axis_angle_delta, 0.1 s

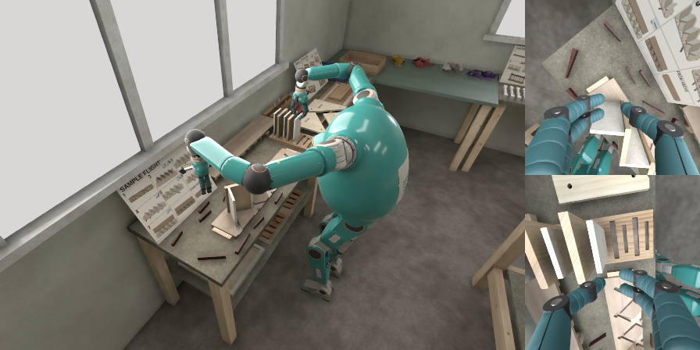R 416 -306 218, 1 0 -100, -100 9 0, 19, tips 0 -19 145, 12 17 146, -12 17 146. L 466 474 252, -1 1 -100, 80 -60 -1, 22, tips 0 20 145, 12 -19 146, -12 -19 146. Base. Camera -186 1093 1064, 39 -65 -65, -86 -51 -1

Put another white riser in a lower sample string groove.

right position: 0.7 -2.9 -0.2; rotation: -0.09 -0.04 1.00 2.3; gripper: 1.9; thumb: 0.0 0.0 0.0; index: 0.0 0.0 0.0; middle: 0.0 0.0 0.0
left position: 0.0 0.0 0.0; gripper: 2.2; thumb: 0.0 0.0 0.0; index: 0.0 0.0 0.0; middle: 0.0 0.0 0.0
